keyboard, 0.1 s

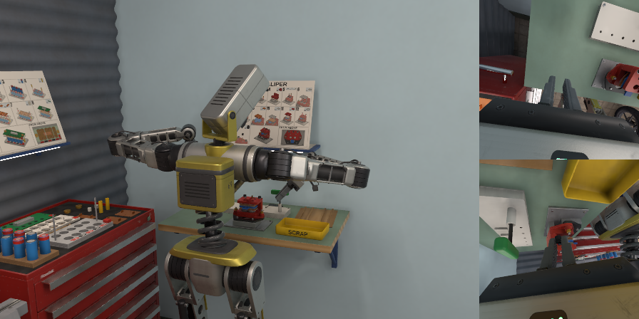R 156 537 1852, -68 73 -2, 4 0 -100, 11. L -206 469 1930, 5 99 13, 93 0 -38, 17. Base. Camera 651, 0 20 98, 100 1 0

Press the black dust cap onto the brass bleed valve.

R> a22 r9 w3 q1 j1 x11
